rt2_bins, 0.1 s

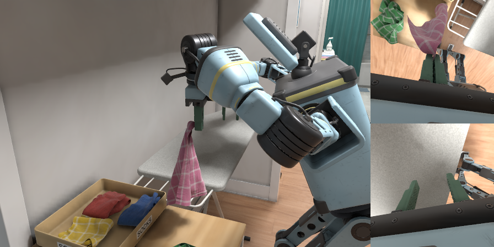R 391 -250 1012, 0 0 -100, -97 -26 0, 55. L 378 403 1193, 1 -7 -100, 5 -100 7, 2. Base. Camera 179 1154 1466, 29 -90 -33, -95 -30 -1

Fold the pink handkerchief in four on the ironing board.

0 128 128 128 128 128 128 128 128 128 128 128 128 128 255 128 128 128
